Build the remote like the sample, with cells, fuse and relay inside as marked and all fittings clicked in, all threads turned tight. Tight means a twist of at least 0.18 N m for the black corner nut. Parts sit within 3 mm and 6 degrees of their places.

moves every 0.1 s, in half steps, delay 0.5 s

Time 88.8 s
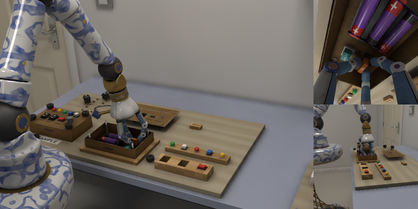C526 R464682559519598495548495588023t500480647i517510647m483510646e415553534

R491462475504546512500t500505500i496498500m504497500
R488480465505570518500t500505500i496497500m504497500
R485496458505582522500t500505500i496497500m504497500
R488518465502566517500i495497500m504498500
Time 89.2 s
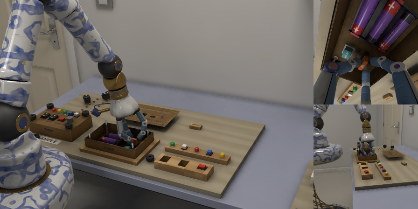C526 R464680559519598495548495588023t500480647i517510647m483510646e415552533

R491532480498540510500t500505497i493496496m507496496
R496524493498518505500t500501500i498499500m502499500
Rt500505498i494497497m506497497
Rt500505498i494497497m506497497
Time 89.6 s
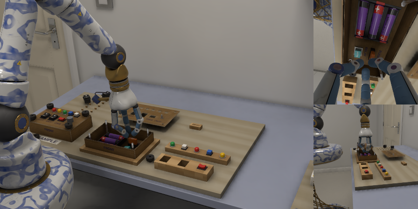C526 R462672553506600494579499561010t500488647i512507647m488507647e413548526

Rt500499501i501501501m499501501
R500502500
R499508498
R501512497500498500500
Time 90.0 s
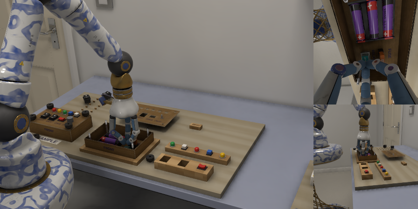C526 R460677549498600493593505538001t500491646i508504646m492504646e417550528

R502512499
R500508500
R496504502
R495502503
R496502502
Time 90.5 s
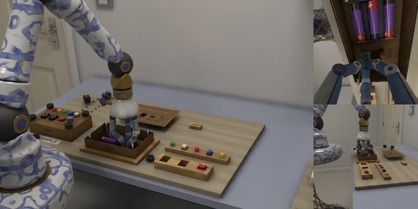C526 R460677548498600493592505538002t500491647i508505647m492505646e417551528

R498502501
hold
hold
R500508500
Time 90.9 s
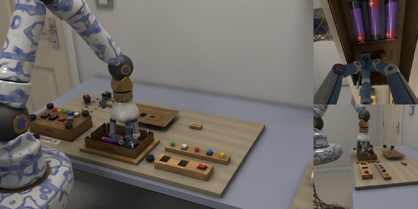C526 R460679549498600493592505539002t500491647i508505647m492505647e418552529

R500516500
R500522500
R499528498i501500501m500500501
Ri502500501
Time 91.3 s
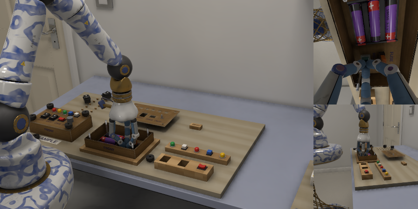C526 R459679549498600494592505539002t500491647i508505646m492505647e418552530

hold
Ri502500502
Ri501500501
R500524500t500504498i496497498m504497498
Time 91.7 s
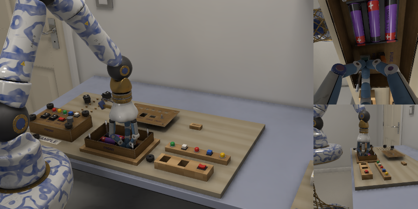C526 R459680549498600494592504539002t500491646i507505646m492505646e418552530

R500510500t500507496i492495495m509495495
R500492500t500509496i490494494m511494494
R500470500t500509495i489493493m512493493
R499454498
R500456500t500498502i502501502m498501502
R500466500
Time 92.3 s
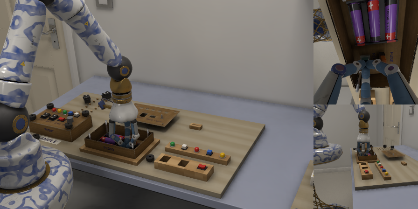C526 R459680549498600494592504539002t500491646i507505645m492505646e418552530

R500480500t500498501
hold
hold
hold
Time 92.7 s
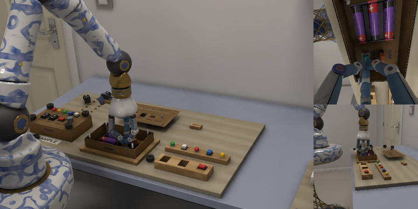C526 R459675549498600494592505539000t500493645i506503645m494503645e415550527

Rt500492499i506503500m494503500
Rt500493499
Rt500485503i509505502m491505502
Rt500481505i513508505m487508505
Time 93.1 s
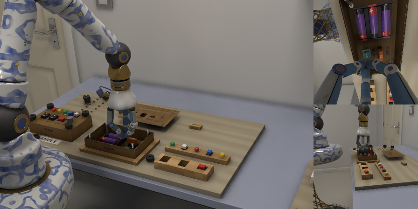C526 R459670549498600494592504539002t500491647i508504646m492504647e413548524

Rt500481504i513508504m487508504
Rt500480502i513508503m487508503
Rt500480501i514508502m486508502
Rt500480500i514508502m486508502
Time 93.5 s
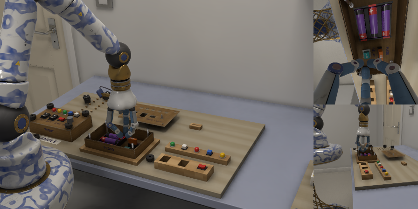C526 R459670549498600493592505539008t500486646i510506646m490506647e413548524

Rt500480498i514508501m486508501
Rt500480497i514508500m486508500
Rt500480496i514508499m486508499
Rt500480494i514508498m486508498
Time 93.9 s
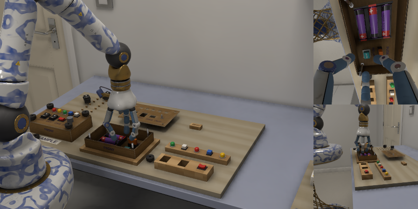C526 R459670549498600493592505539048t500462651i525515651m475515651e413548524

R501498502t500483494i514508497m486508497
R507484517500494500500t500487496i514508497m486508497
R513474536501488502500t500492497i514508496m486508496
R522482563503480501500t500493498i514508495m486508495
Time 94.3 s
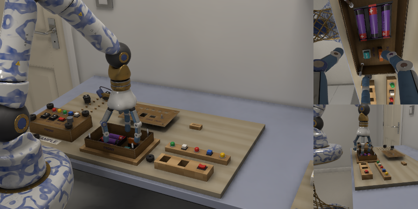C526 R459670549498600493592505539086t500440650i540523653m460523653e413548524

R532494585504472500500t500493497i514508494m486508494
R534498598504468500500t500494497i513508493m487508493
R533500596504468500500t500493496i513508493m487507493e521536552
R535500595504470500500t500494496i511506493m489506493
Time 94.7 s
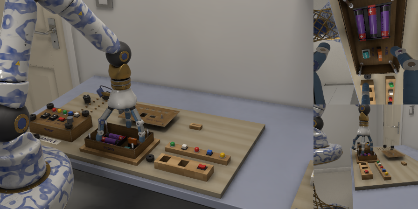C526 R459669549498600493592505539128t500416644i557533651m443533651e413548524

R533500596504470500500t500497498i507504495m493504495
R535500595506470499500
R535500595505468497500
R534506593505468497500
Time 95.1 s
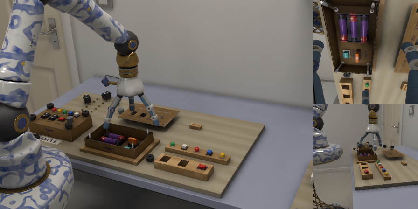C526 R466666568498600495582504557142t500405640i576544644m424544644e417552531

R533516587505472497500
R522532558504482498500
R511542528504492498500
R505528509
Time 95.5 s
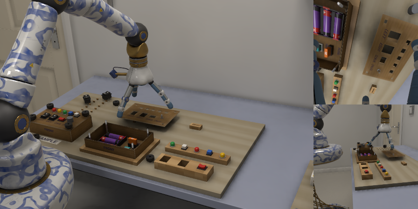C526 R473666588498600497566503575142t500400637i586550637m414550638e423562542

hold
hold
hold
R498520501501498502500
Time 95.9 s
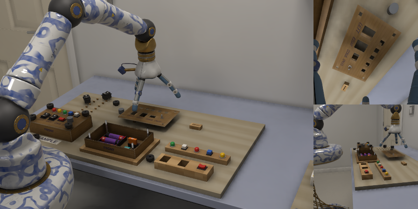C526 R479670606500600499550501586142t500400637i587550637m413550637e429574552

R496540502
R496540502
R498530501
R499516498
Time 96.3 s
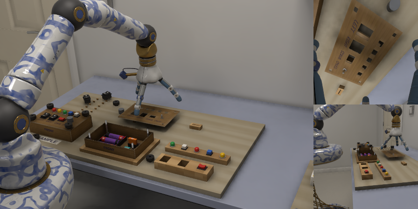C526 R479673607500600500550500587142t500400637i587550637m413550637e430575553

hold
hold
hold
hold
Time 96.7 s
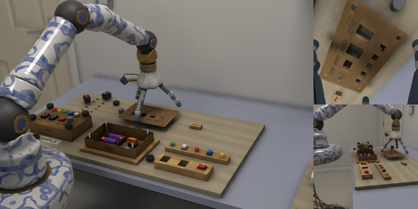C526 R479680608500600500549500587142t500400637i587550637m413550637e431578554

Rt500512507i489493508m510494507
Rm511494507
Ri490494506m510494506
Rt500505502
Rt500501500i497498501m504498502
Ri497498502m505497503
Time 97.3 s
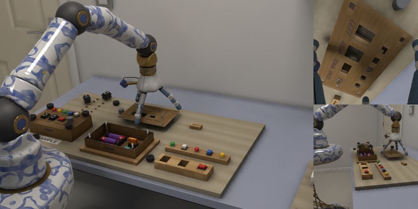C526 R479682608500600500549500587142t500400637i587550637m413550637e432579554

Ri496498502m506496503
R500500500t500500501i496497503m505495504
Rt500501501m504495503
Ri499498502m502496502
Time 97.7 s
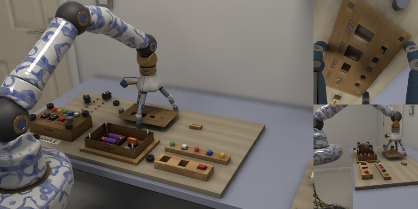C526 R479682607500600500549500587142t500411643i576544644m423544644e432579554

hold
hold
R500494500
R500486500
R500476500
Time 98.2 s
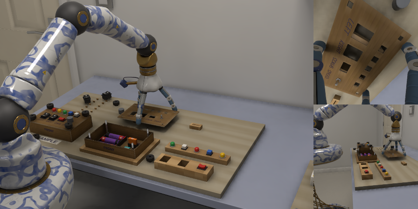C526 R479682608500600500549500587142t500408642i573543646m427542646e432579554

R500470500
R500480500
hold
R500498500
hold
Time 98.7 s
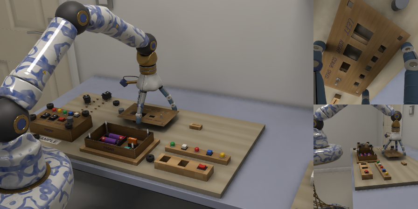C526 R479681608500600500549500587142t500408642i573542647m427542646e431578554

hold
hold
R495478491
R488456477
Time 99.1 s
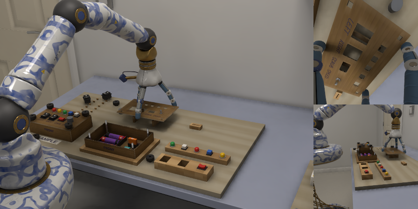C526 R479677608500600500549500587142t500408642i573542647m427542646e431576553

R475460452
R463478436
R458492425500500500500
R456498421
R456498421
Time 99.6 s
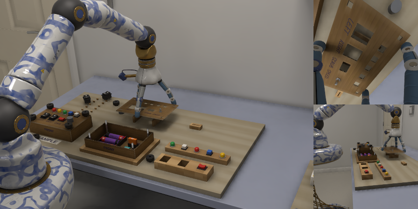C526 R478673606500600501549500587142t500408642i573542647m427542646e430575552

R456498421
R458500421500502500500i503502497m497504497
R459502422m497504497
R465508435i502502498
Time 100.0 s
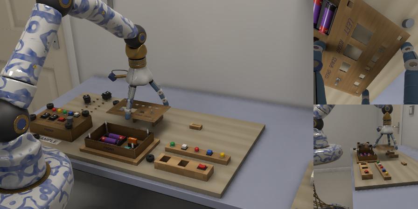C526 R470669592500600502549498587142t500408642i573542647m427542646e424563543

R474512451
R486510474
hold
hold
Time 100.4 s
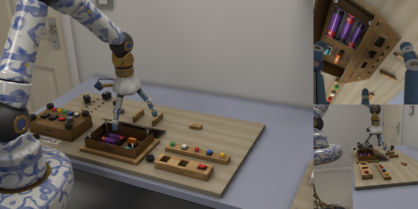C526 R461669575501600502549497587142t500411643i574542646m427541646e418553532

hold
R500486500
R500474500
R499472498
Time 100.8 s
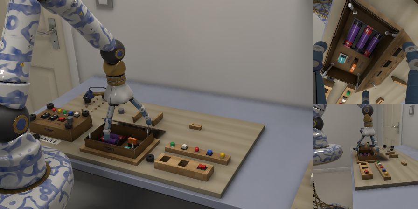C526 R456671566501600502549498587142t500411643i575543645m425543644e415549526

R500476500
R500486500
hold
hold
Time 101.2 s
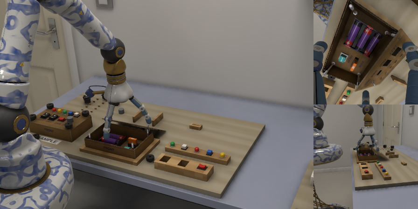C526 R456669566501600502549498587142t500411643i575543645m425543644e414549525

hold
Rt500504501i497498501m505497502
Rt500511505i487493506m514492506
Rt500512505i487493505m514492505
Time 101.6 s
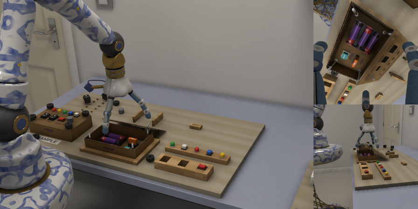C526 R456665566501600502549498587142t500411643i575543645m425543644e412547523

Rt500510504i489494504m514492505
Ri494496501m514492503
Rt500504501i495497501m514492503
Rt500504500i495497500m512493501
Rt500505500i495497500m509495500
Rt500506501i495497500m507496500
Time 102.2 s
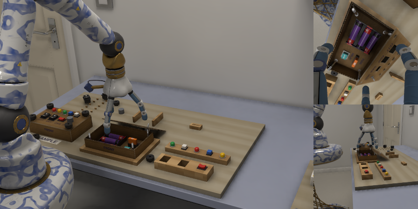C526 R456665566501600502549498587134t500422648i564537649m438536649e412547523

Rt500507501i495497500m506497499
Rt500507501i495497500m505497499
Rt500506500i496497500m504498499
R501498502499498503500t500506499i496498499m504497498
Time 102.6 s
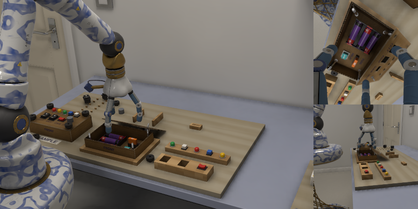C526 R456665566501600502549498587115t500427649i558534650m451528652e412547523

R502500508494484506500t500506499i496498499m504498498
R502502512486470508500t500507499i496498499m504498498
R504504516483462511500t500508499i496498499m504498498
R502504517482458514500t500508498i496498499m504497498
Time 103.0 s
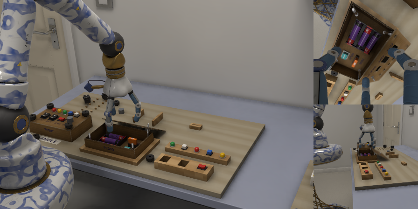C526 R456665566501600502549498587097t500436650i551530650m460523651e412547523

R502504517483460516500t500507498i496498498m503498498
R503504519484460517500i496498498
R502504517485460519500
R502504517487460518500
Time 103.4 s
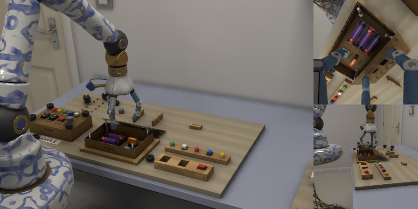C526 R456665567496600495535506593083t500445649i546527649m465520649e414549526

R504504516488460520500
R502506517487462523500
R502506517488462524500
R502504517489464526500
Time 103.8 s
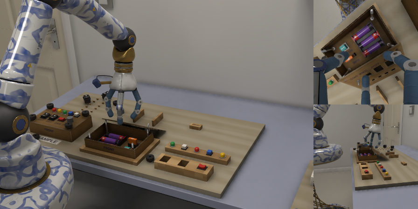C526 R456666571488597480503521598071t500453647i541524647m469518647e420555534

R503504514491468525500
R503506514493472522500
R500502509496482514500
R501500502
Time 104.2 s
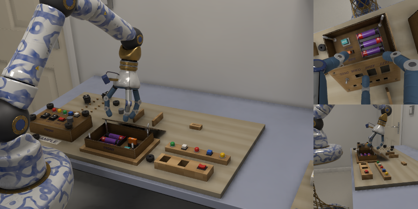C526 R457667574480592465470528591071t500453647i541524647m469518647e427563541

hold
hold
R496510493
R495520487
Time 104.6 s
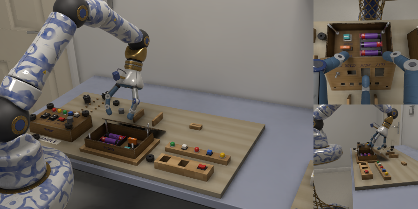C526 R457668577474585454446526580071t500453647i541524647m469518647e433572548

R495520487
R495516491
R496512493
R496512493
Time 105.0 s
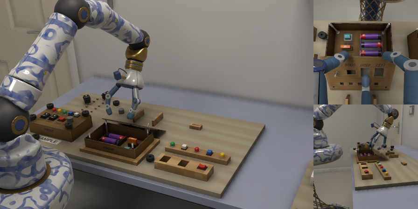C526 R457668577474585454444526579071t500453647i541524647m469518647e433573548

R497508495
hold
hold
Rt500511500i492495500m508495500
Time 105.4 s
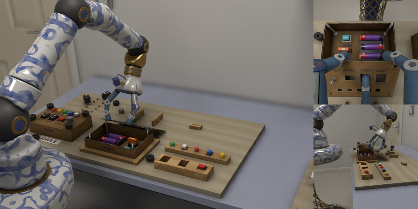C526 R456672574474585454445526579071t500453647i541524647m469518647e433573548

Rt500515500i491494500
Rt500514500i491495501
Rt500510500i492495500
Rt500510499i492495500m503498500
Rt500513498m505497499
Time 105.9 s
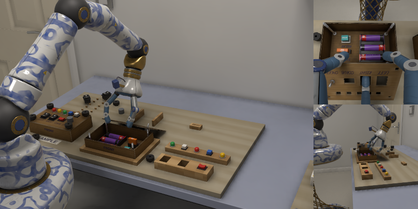C526 R456673574474585454445526579071t500453647i541524647m469518647e434573548

Rt500513497m507495499
Rt500510497m509493497
Rt500502498m507493497
Rt500495499m506493496
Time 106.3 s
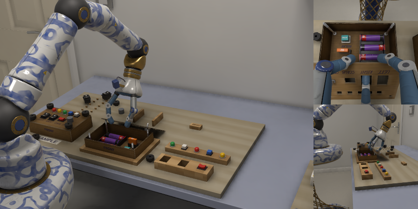C526 R456673574474585454445526579049t500467647i531518647m475515647e433573548

hold
hold
R500502500500504500500t500496503m495506503
R499504498500506500500t500496503m492510504
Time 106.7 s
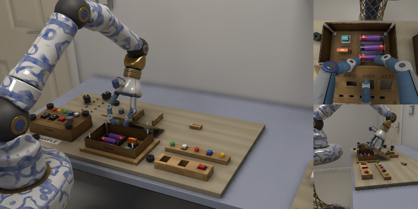C526 R456673574474585454445526579034t500479645i525514647m478513647e433573548

R499504498500508500500t500498502m494506503
R499504498500508500500m499501500
Rt500501499m501498499
hold
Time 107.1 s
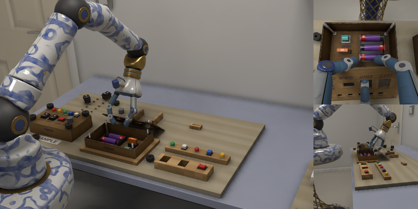C526 R456673574474585454445526579033t500474645i525514647m482508644e433573548

hold
hold
hold
Rt500486500i508505500m492504500
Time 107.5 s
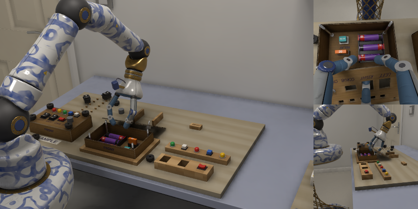C526 R455674573472585455449526582041t500471647i525514647m476515647e434573548

hold
R500500500t500488500i508505500
Ri507504500
hold
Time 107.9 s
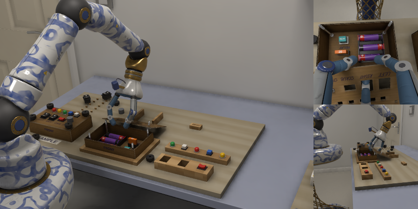C526 R455674573471585455449526582040t500472647i525514647m477514647e434573548

hold
hold
hold
hold
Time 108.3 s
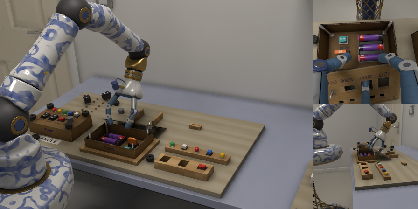C526 R455674573471585455449526582061t500458647i533519647m469518647e434573548

R501498502500496500500
R502496504500492500500
R503496505498490501500
R504496503498490501500
R504494503498490501500
R502494504498490501500
